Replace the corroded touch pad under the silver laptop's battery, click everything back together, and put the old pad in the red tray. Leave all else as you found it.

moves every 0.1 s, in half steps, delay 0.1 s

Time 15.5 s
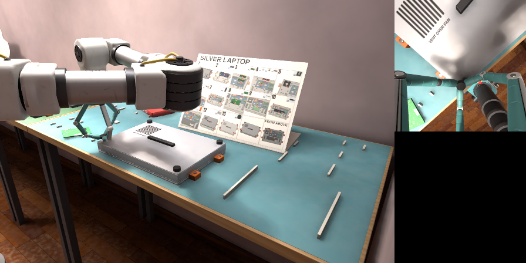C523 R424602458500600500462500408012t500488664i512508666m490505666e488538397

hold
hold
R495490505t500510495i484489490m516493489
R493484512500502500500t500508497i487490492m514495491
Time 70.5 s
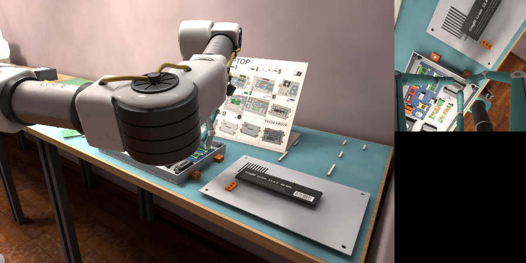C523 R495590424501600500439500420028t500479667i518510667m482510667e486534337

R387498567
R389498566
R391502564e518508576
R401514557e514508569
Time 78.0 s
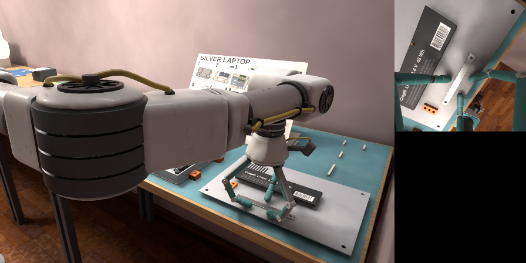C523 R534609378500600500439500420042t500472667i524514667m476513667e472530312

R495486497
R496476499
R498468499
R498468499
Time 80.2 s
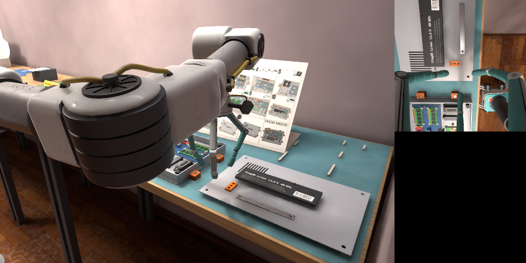C523 R506592404505600497404504472064t500462689i533520689m467519689e480532323

R394498598500578494500e543516586
R394498598502578493500
R395496598502578493500
R395498598504576493500
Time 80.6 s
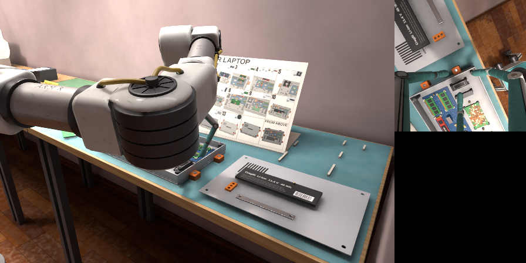C523 R488592422507600495402508518064t500462689i533520689m467519689e487535341

R400506592502570493500
R408514584502558493500
R426524565501540496500
R448530547501524498500
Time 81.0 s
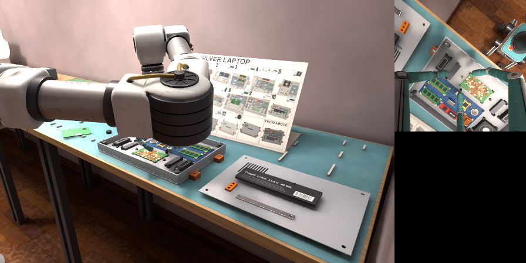C523 R472594437510599493417512554064t500462689i533520689m467519689e491538362

R471528524
R486520510502504499500
R494510502
hold
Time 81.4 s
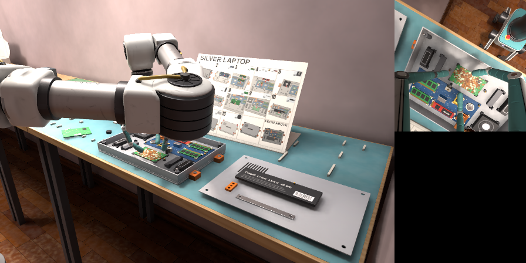C523 R467599442510599492421512560064t500462689i533520689m467519689e492540366

hold
R498498501
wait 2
R496504501
R496510501499500498500
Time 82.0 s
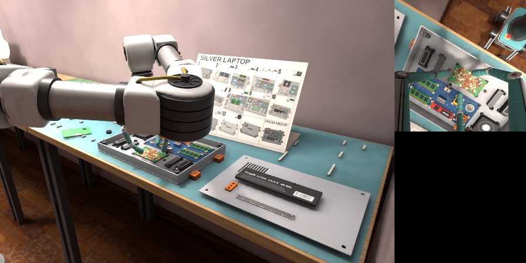C523 R467599442510599493421512560064t500462689i533520689m467519689e492540366

R498518501
R499522502497500497500
R498520501
R496514501
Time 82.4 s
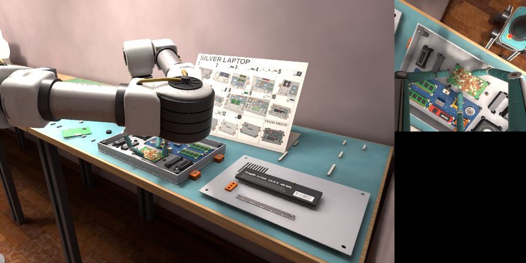C523 R467603442511599491421514560064t500462689i533520689m467519689e491542367

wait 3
R498500501m500501501
Ri500500501
hold
hold
R498508499t500504491i496498492m503499492
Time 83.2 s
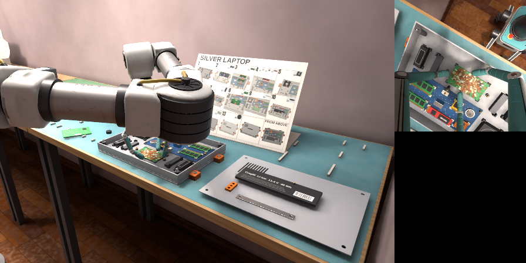C523 R467604442511599491421514560063t500462689i534519689m467518689e491542367

R498514499t500505499i494497499m506497499
R496514501t500509498i488494497m511494497
R498506501t500503503i494497502m506497502
hold
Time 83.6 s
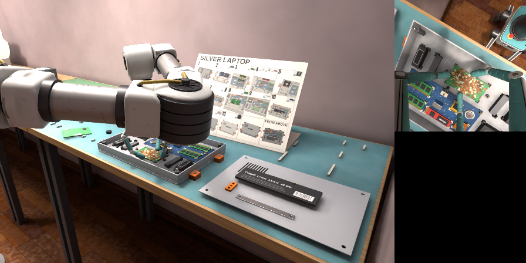C523 R466605443511599492421514560052t500469686i530515685m470515685e491542367

hold
hold
R501506498
R499504498
R499496498
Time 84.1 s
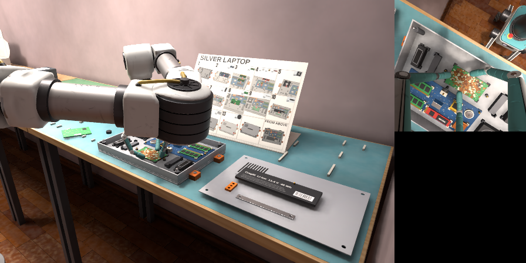C523 R466605443511599492421513560053t500469686i531515686m470515685e491542367

R498488501
R498476501
R496466501t500501499i494499498m505499498
R496464501t500502499i492498498m506498498
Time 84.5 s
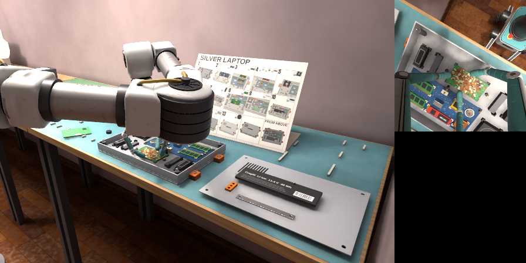C523 R467602443511599491421514560052t500469686i531516687m471515687e492542368

R496472499t500503498i491497497m507498497
Rt500503499i490496497m509497498
Rt500503499i489496497m510497497
Rt500503499i488496496m512497497
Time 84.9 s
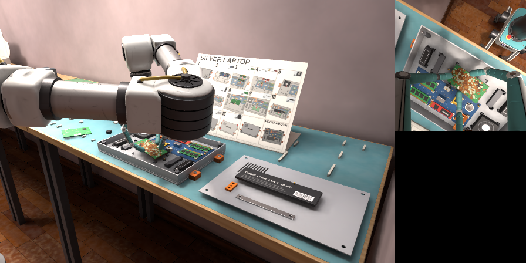C523 R467599443511599491421514560049t500473684i530514686m470513686e492541368

Rt500503499i487496496m513496496
hold
hold
R491486506
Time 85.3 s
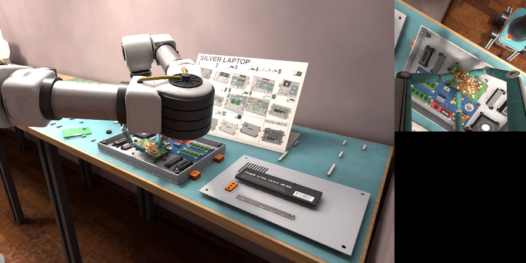C523 R467599443511599491421514560047t500475683i530513686m470512686e492541368

R482476519e501486518
R467466540m513498497e500472548
R452464560e498456573
R435472581e494444595
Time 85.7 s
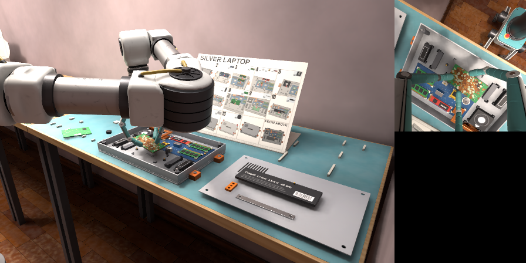C523 R462594448511599491421514560047t500475683i530512686m470512686e492536376

R426482596e486448611
R420490604e478466620
R416496605e469478620
R416498607e461470618
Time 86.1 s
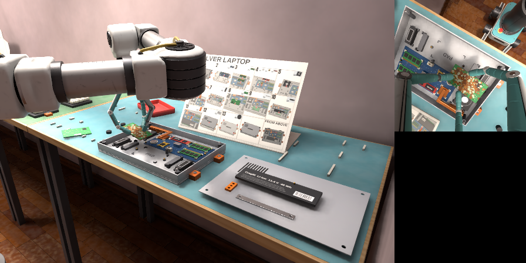C523 R449592466511599491421515560047t500475683i530512686m470512686e488529398

R416498605e453468614
R416498605e448482611
R418498606e442494608
R418498606
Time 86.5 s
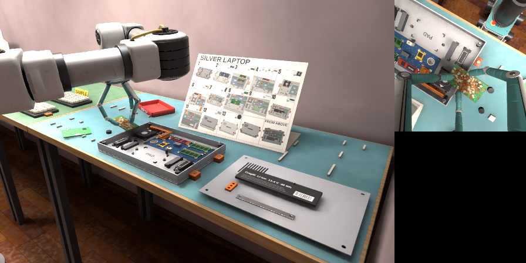C523 R435593484511599490421515560047t500475683i530512686m470512686e478525419

R416496607
R416496605
R416498607
R416498607
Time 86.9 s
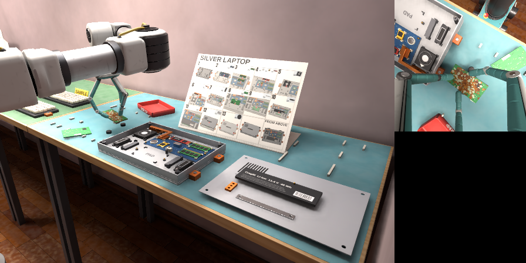C523 R421592503511599490421515560047t500475683i530512686m470512686e464524437

R416498607
R418500604
R421504601
R428520589
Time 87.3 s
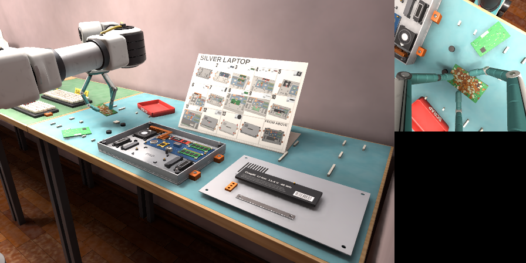C523 R407593522511599490421515560047t500475683i530512686m470512686e445524452

R439536574
R456554553
R470562537
R485556521
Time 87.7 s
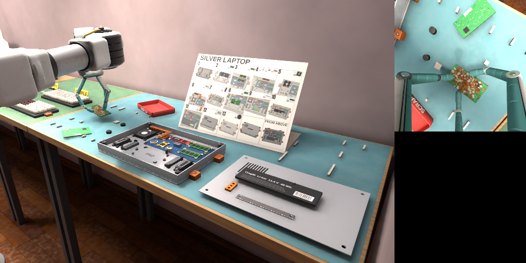C523 R399601533511599490421515560047t500475683i530512686m470512686e431529460

R490544509
R495526503
R496516499
hold
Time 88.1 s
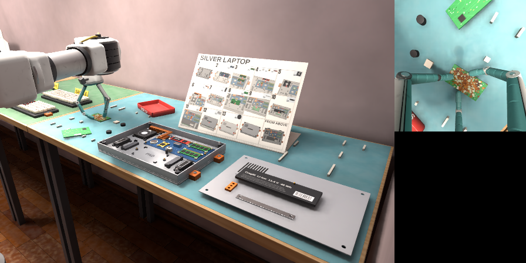C523 R398607534511599491421514560046t500475683i530512686m470512686e429532460

hold
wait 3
R499500498t500498501i489499498m510499498
R499496498t500492504i496503502m504503502
R499492498t500487506i502507504m498507504
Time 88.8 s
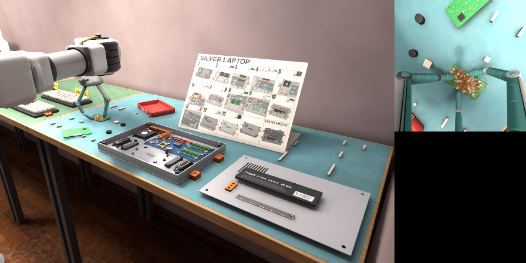C523 R398607534511599491421514560047t500474684i530512686m470512686e430532460

R498486499t500489505i504507504m496507504
R496480499i504506504m495507504
R496472499t500498501i503503502m497503502
R498466499i500501500m499500500
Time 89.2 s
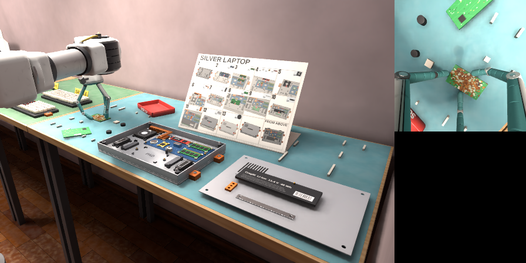C523 R398605534511599491421514560065t500462690i534520691m466520691e429530460

R498466499i499499499
R498470499
R498480499
hold
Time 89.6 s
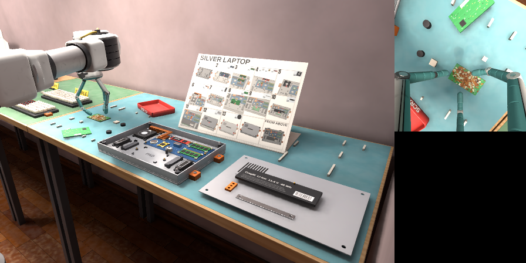C523 R398600534511599491421514560065t500461690i533519690m466519690e429528460

hold
hold
R496492493500498500500t500500499i500500499m501500499
R492488484500496500500
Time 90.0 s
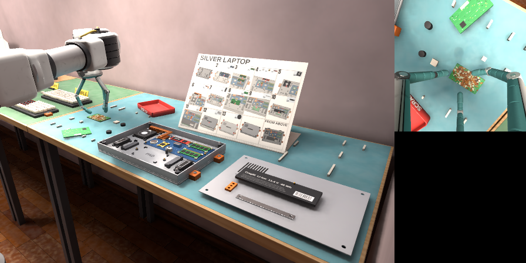C523 R398599534511599491421514560064t500461690i533519690m466519690e430528460

R489482472499484502500
R486482464497468505500
R488486464496448509500
R487492466495430512500
